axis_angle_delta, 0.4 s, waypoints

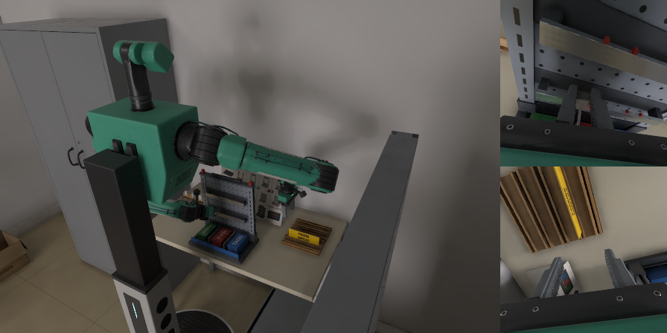R 511 -351 186, 5 -2 -100, -99 12 -5, 59. L 378 -18 178, 88 -8 -46, 0 -99 17, 19. Base. Camera -706 -856 1149, 76 44 -48, 49 -87 -4

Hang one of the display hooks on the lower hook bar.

right position: 0.0 0.0 0.0
left position: 0.0 -0.2 -0.3; rotation: 1.00 -0.03 0.06 8.2; gripper: 0.0
base: 0.0 0.0 0.0
